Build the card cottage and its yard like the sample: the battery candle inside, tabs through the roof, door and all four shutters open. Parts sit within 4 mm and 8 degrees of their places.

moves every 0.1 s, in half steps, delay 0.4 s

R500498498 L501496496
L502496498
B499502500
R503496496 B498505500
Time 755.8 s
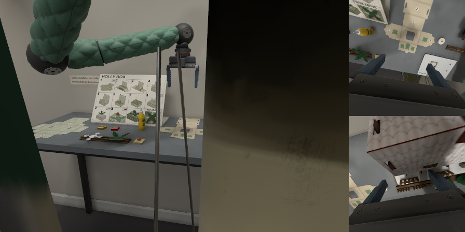C516 R592562479500600500598500481110e613552362 L508529462500600500598500481110e396497411

B498507500
B497508500
B497509500
B497509500
B497508500
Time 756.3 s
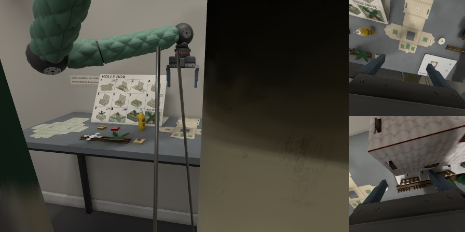C516 R591562479500600500598500481110e612552362 L508529462500600500598500481110e395496411

B497507500
B498506500
hold
hold
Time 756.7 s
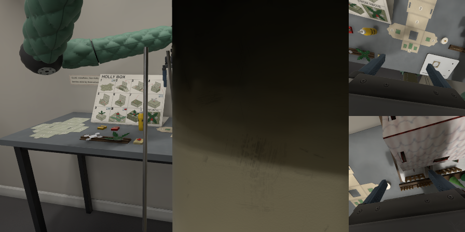C516 R587562478500600500598500481110e607552362 L503529461500600500598500481110e390497410

hold
R502498498500500500500
hold
hold
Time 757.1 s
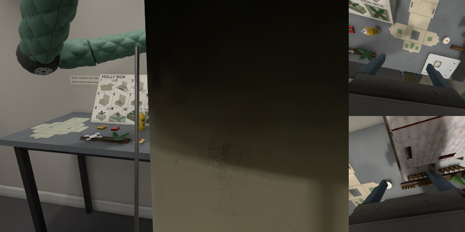C516 R586562478500600500598500481110e606552361 L501529461500600500598500481110e389497410

hold
hold
R501496496
hold
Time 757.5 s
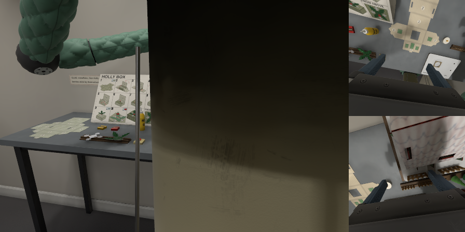C516 R586562478501600500598499481110e606552362 L501529461500600500598500481110e389496410

hold
R500498498
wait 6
R503494496 L503494496
R503482496e498482510 L503482496e504488503
R500468498e498466510 L500468498e504472503
R500460498e498456510 L500460498e504462501
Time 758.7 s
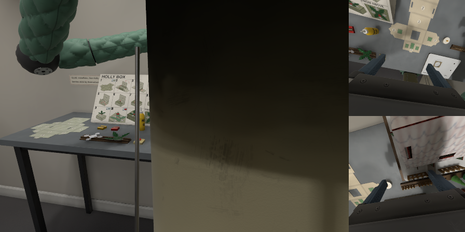C516 R586562478501600500598499481110e606552362 L501529461500600500598500481110e389497410

R503470496e498464508 L501468496e504472501
R503484496 Le505488503
hold
hold
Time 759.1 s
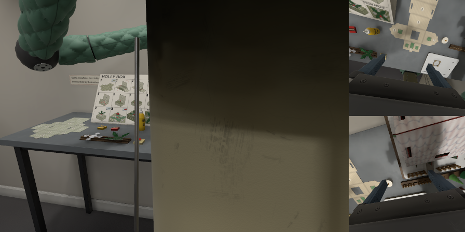C516 R585558478501600500598499481110e606549362 L501524461500600500598500481110e389493410

hold
hold
hold
B499502500
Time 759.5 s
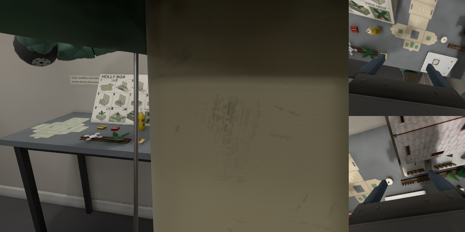C516 R586555478501600500598499481110e606545361 L501522461500600500598500481110e389490410

L503496496 B497507500
B496512500
B494517500
B492522500
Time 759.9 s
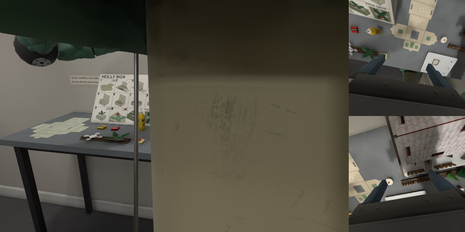C516 R586555478501600500598499481110e606545361 L501522461500600500598500481110e389490410

R498496498 B490526499
B488531499
B486535499
B485539500
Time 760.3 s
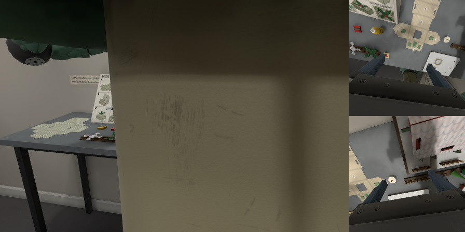C516 R578555477501600500598499481110e599545360 L494522460500600500598500481110e381489408

B484542500
B483545499
B482548499
B481550499
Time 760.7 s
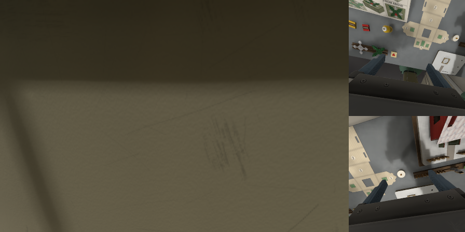C516 R563555474501600500598499481110e583545357 L479522457500600500598500481110e366489406

B480553500
B480554499
B479555499
B478557499
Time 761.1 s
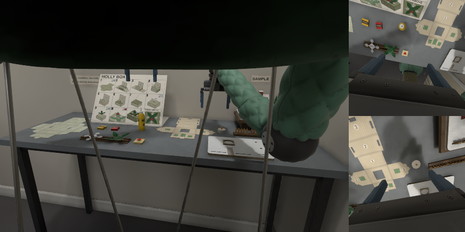C516 R545555471501600500598499481110e568545355 L461522454500600500598500481110e351490404

B479555500
B480554500
B479555499
B480552499
